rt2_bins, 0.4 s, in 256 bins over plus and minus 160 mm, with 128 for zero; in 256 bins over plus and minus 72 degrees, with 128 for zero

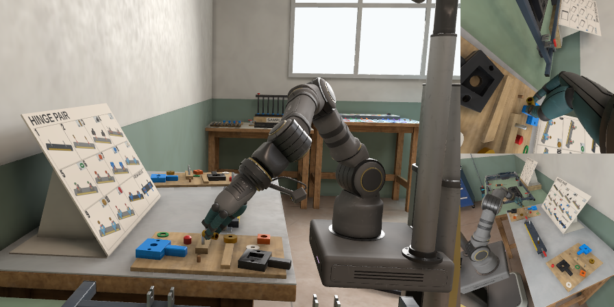R 415 420 60, 46 -29 -84, 53 85 0, 2, tips 13 28 104, 13 49 106, 5 37 56. Base. Camera 336 1143 327, 7 -98 -17, -100 -7 2

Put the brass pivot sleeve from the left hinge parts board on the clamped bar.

0 128 128 160 128 128 128 255 128 128 128 128 128 128 128 128 128 128 128 128
